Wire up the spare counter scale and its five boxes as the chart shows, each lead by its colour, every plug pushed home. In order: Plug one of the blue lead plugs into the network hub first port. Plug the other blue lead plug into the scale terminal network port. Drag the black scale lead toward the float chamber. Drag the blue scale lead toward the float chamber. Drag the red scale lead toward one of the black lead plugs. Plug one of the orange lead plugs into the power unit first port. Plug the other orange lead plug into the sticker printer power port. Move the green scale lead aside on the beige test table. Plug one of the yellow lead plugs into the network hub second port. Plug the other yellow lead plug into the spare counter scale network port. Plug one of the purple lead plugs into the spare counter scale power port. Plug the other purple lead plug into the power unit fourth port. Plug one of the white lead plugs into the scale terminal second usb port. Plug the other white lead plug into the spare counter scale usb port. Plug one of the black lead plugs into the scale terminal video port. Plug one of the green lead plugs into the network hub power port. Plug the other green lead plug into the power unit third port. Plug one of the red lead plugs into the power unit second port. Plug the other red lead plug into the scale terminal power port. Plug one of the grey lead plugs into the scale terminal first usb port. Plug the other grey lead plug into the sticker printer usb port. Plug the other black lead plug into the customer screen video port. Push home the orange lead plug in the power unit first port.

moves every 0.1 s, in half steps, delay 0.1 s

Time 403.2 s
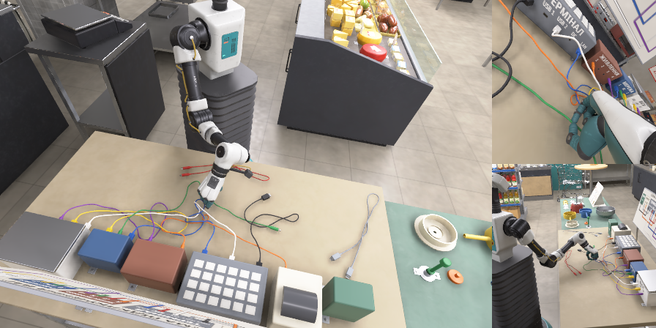C549 R481725394485599506458499409000t518537607i519550607m507545563r490543556l478542551e463696484

R445500535501502504500
R446500537
R446500537502500502500
R446502537502500502500
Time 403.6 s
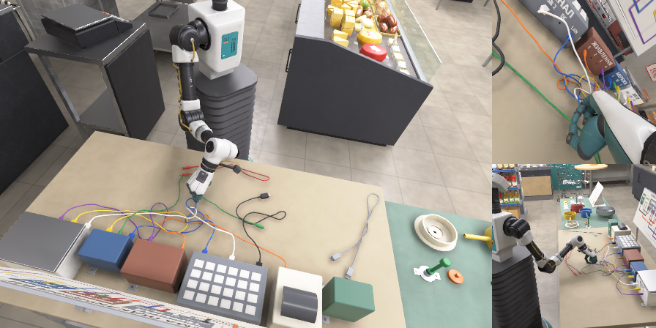C549 R469726401483598507457499410000t518537607i519550607m507545563r490543556l478542551e452699489

R447502535502500502500
R447502535501500504500
R449502535
R455502530502500502500
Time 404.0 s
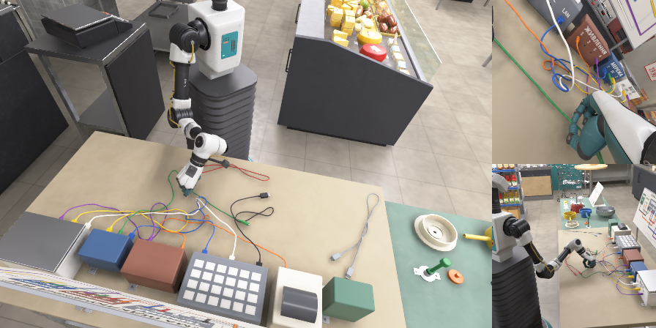C549 R458727408481598508457499410000t518537607i519550607m507545563r490543556l478542551e439701494

R469500522
hold
R499496504
hold
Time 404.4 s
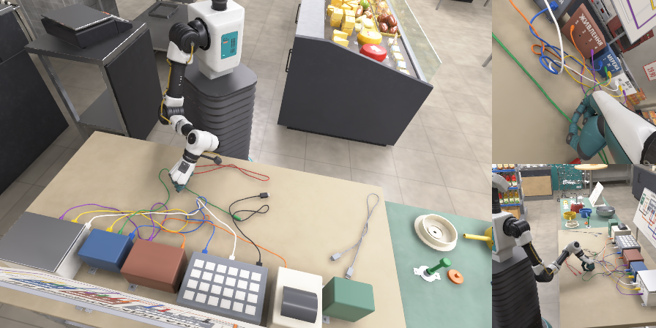C549 R451727413480598509457500409000t518537607i519550607m507545563r490543556l478542551e430700497

hold
hold
R478502515
R456506528
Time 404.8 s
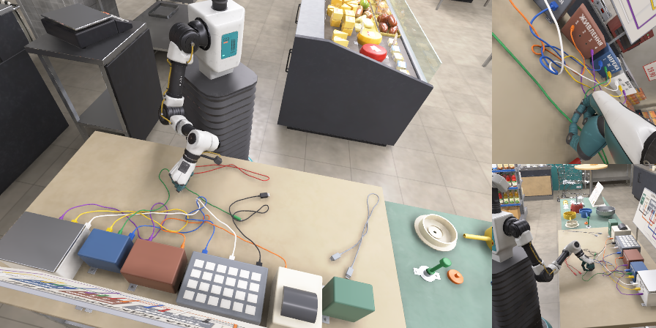C549 R451727413480598509457500410000t518537607i519550607m507545563r490543556l478542551e427700497

R438506536
R434502539
R434498541
R436498539t500507497i501495497
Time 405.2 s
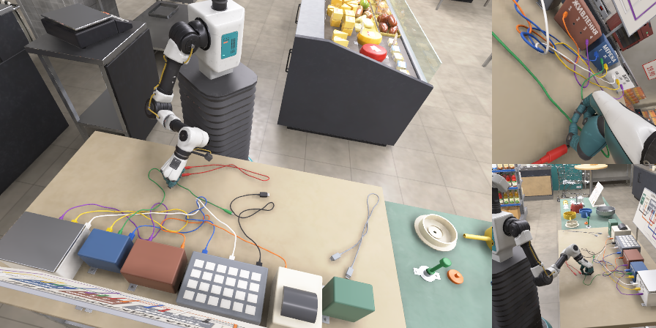C549 R439729420480598509457499410000t518537607i519550607m507545563r490543556l478542551e405691501

R445498533t500504498i500496498
R458498526i500497499m500500502r500500501l500500501
R478498515m500499503r500499502l501499502
hold
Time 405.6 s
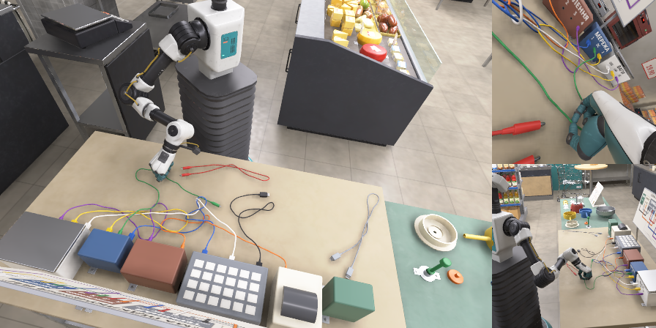C549 R429729426480598509458499409000t518536607i519551607m507545563r490543556l478542551e390677500

Rm500500502r500499502l501499502
R504498501
hold
hold
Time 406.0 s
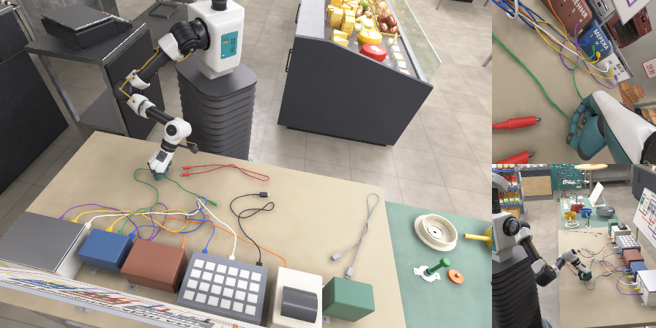C549 R428729427480598509457500410000t518536607i519551608m507544566r490542559l479540553e387674499

R500498502t500504498m500500501
Rt500502499i500500499m499500502r500500502l500500502
Rt500498499i499507500m499499505r500499505l500500503
R502496500498498500500t500495501i499511500m499500504r500500504l500499503
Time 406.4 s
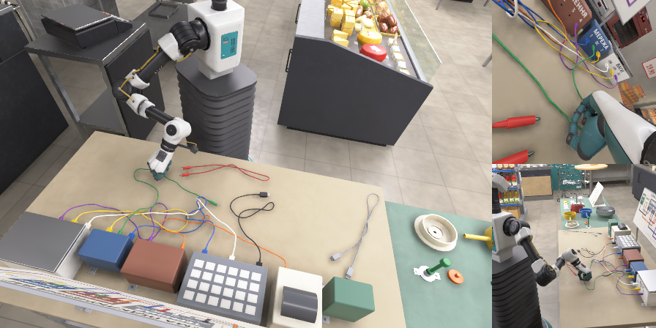C549 R427729427480598509457500410000t518536607i519552608m506544567r490541560l479540555e387673499

R509494505498494500500t500495500i499510500m500501504r500501503
R518492513500488500500t500497500m500500502r500500502l500500502
R527490520502480502500m500500502r500499503l500500502
R537488525500472502500r500499501
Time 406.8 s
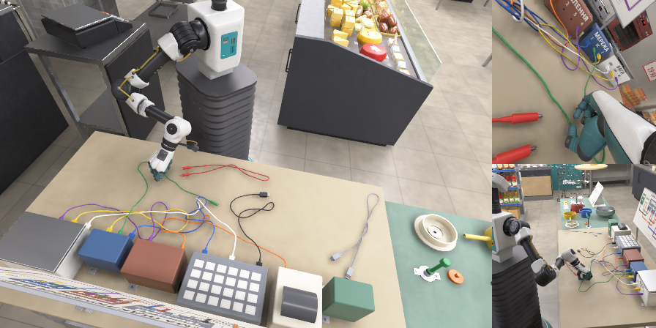C549 R429728428480598508461499408007t518532607i518562607m506545572r490542564l478539557e386673500

R544486529500468502500m500500502r500499501
R550486529502464502500i500499500l501500501
R555484526502462502500m500499501
R555484524500462502500
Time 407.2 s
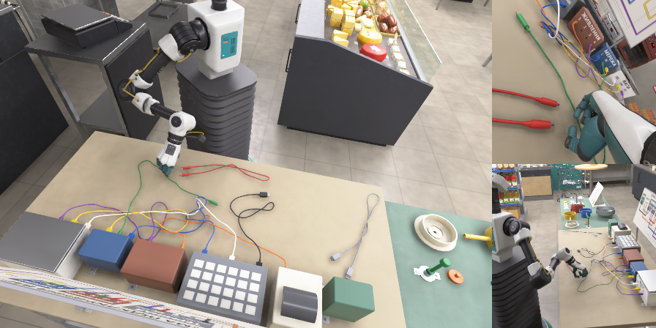C549 R437726433477597503483499401007t518532606i518563608m506544574r490540566l478539559e389679507

R554482520500462502500
R554482518500460502500
R554482516500460502500
R553482513500462502500
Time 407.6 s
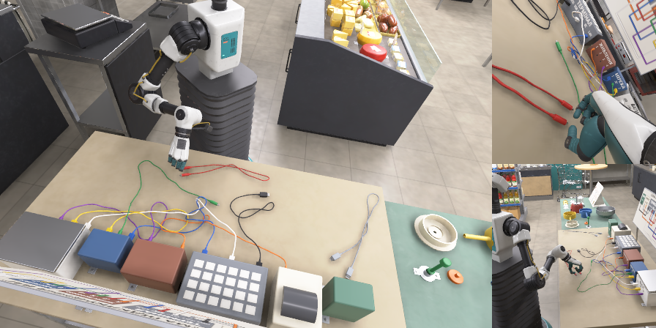C549 R448722437475597497511499401006t518532606i518562608m506543574r490540566l479539559e396687515

R553480512500462502500
R551482509500462502500
R551482507498460502500
R550482505500462502500
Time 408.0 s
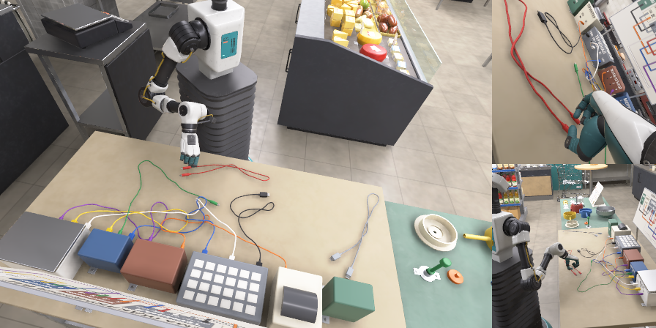C549 R459718439476596488541499409006t518532606i518562607m506543574r490540566l479539559e406695520

R548480503500462502500
R547480499500462502500
R545482498500460500500
R545482496498460500500
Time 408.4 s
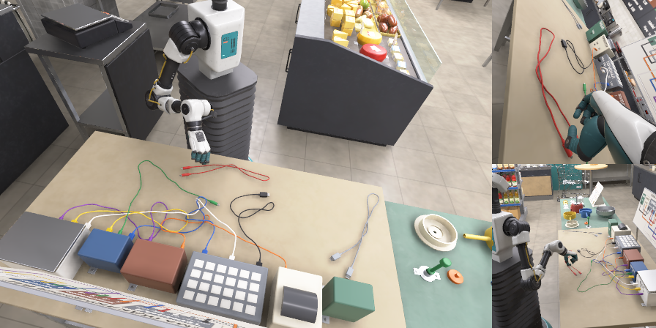C549 R467715439478596482562500421006t518532606i518562607m506543574r490540566l479539559e411697519

R541482494498462502500
R542482492498462502500
R538482489500462502500
R536482489500462500500
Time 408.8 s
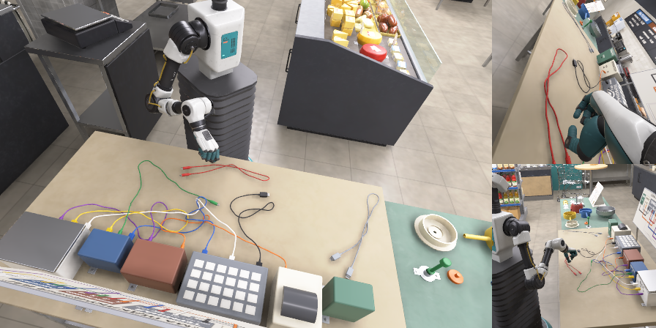C549 R477712437483595475583500444006t518532606i518562607m506543574r490540566l479539559e411696509

R532482486498462500500
R533482484498460500500
R529484482498460500500
R527484482498462500500
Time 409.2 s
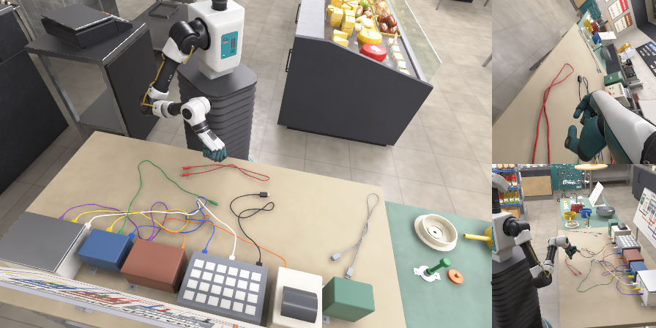C549 R482709434489595470594500466006t518532606i518562607m506543574r490540566l479539559e407692501

R523484481498462500500
R519486478498462500500
R516486476498462500500
R512486475498462500500
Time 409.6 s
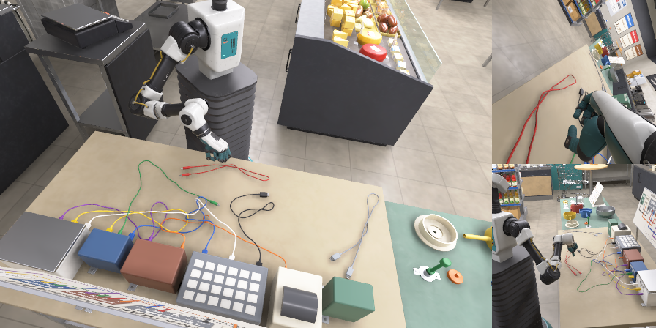C549 R487706430498594467600500493006t518532606i518562607m506543574r490540566l479539559e403684489

R508486473498462500500
R504486472498462500500
R500488472498462498500
R496488471498462498500
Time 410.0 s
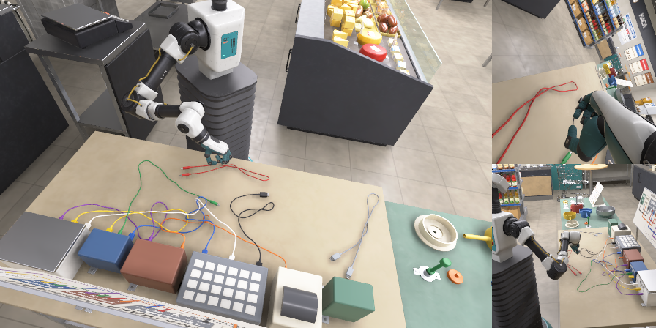C549 R489704424507594466598501521006t518532606i518562607m506543574r490540566l479539559e401675479

R490490468498462500500
R486490468498460500500
R480492467498460500500
R476492466498462500500
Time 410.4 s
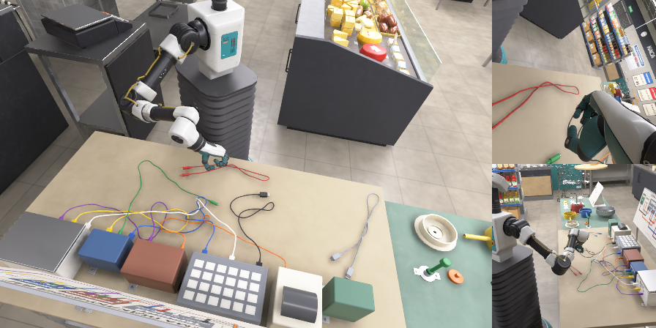C549 R487702417517593468588500547006t518532606i518562607m506543574r490540566l479539559e402670472

R473492466498462500500
R470494468498462498500
R470494471500468498500
R471496476500474500500
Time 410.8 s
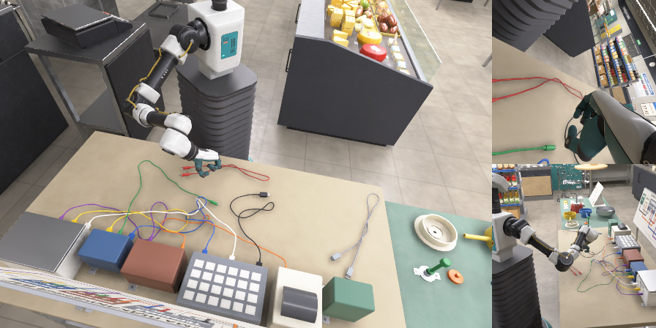C549 R482701410526593473572500569006t518532606i518562607m506543574r490540566l479539559e408669467

R484496488498484500500
hold
R500496502500500502500
hold
